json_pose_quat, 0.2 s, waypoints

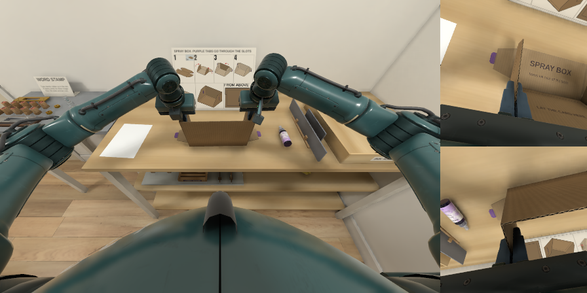R 551 -115 933, 41 1 -91, -4 100 -1, 2. L 542 135 925, 39 1 -92, 4 -100 1, 2. Base. Head 0 49. Camera 107 0 1267, 66 0 -75, 0 -100 0
{"right": {"position": [0.551, -0.115, 0.933], "rotation": [0.209, -0.022, 0.978, 0.002], "gripper": 0.002}, "left": {"position": [0.542, 0.135, 0.925], "rotation": [0.001, -0.979, -0.020, -0.201], "gripper": 0.002}, "base": [0.000, 0.000, 0.000], "head": [0.000, 0.849]}

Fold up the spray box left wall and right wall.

{"right": {"position": [0.574, -0.115, 0.930], "rotation": [0.132, -0.021, 0.991, 0.004], "gripper": 0.000}, "left": {"position": [0.563, 0.136, 0.919], "rotation": [0.003, -0.992, -0.020, -0.124], "gripper": 0.000}, "head": [0.000, 0.846]}
